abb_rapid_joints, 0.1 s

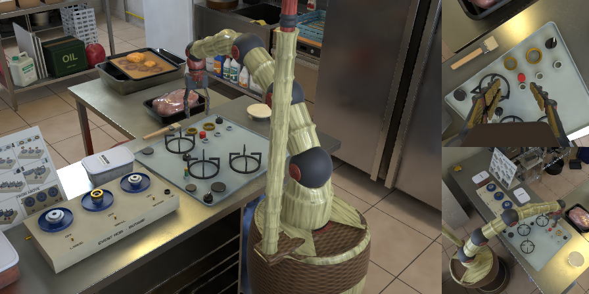R joints 4 42 17 55 1 66 15, 789 -47 1016, -1 1 -100, -32 -95 -1, 71. Torso joints 254. Camera -733 832 1960, 70 -46 -54, -55 -84 1
MoveAbsJ [3.9,41.7,17.3,55.4,0.7,65.7,14.7], vmax, fine, tool0;
g_MoveTo 71.3;
Set_torso [254.3];

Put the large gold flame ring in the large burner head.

MoveAbsJ [7.7,49.2,14.8,48.6,0.2,66.9,13.2], vmax, fine, tool0;
